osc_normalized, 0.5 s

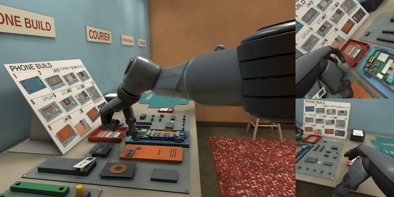R 455 -327 910, 4 52 -85, 100 -8 0, 96, tips 17 -13 122, 29 106 123, 6 107 125, -18 107 121. L 649 74 846, -1 -5 -100, -95 31 -1, 32, tips 17 -13 110, 27 -79 111, 6 -44 75, -13 -40 66. Base. Camera 404 633 1083, 26 -94 -21, -97 -26 -3

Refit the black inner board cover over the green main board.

[0.000, 0.000, 0.000, 0.000, 0.000, 0.000, -1.00, 0.000, 0.000, 0.000, 0.000, 0.000, 0.000, 0.000, 0.000, 0.000, 0.000, 0.000, 0.000, 0.136, 0.181, -0.019, -0.002, 0.025, 0.550, 0.35, 0.000, 0.000, 0.000, 0.000, 0.000, 0.000, 0.000, 0.000, 0.000, 0.000, 0.000, 0.000, 0.000, 0.000, 0.000]
